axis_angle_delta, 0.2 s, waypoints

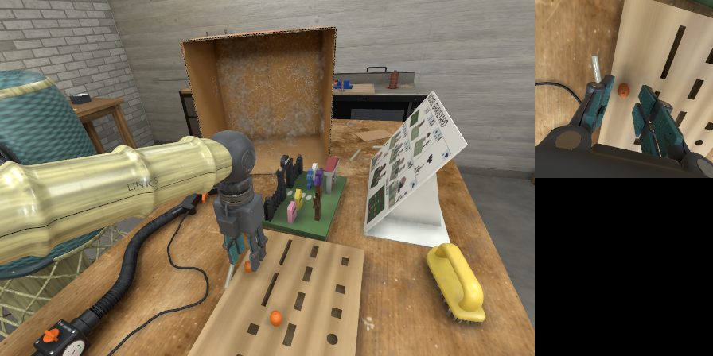R 649 -289 68, 0 1 -100, 88 -47 0, 39. Base. Camera 706 -678 479, 0 86 -51, 100 -5 -8

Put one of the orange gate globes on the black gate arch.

position: 0.0 -0.1 -1.7; rotation: 0.26 -0.94 0.24 0.1
base: 0.0 0.0 0.0
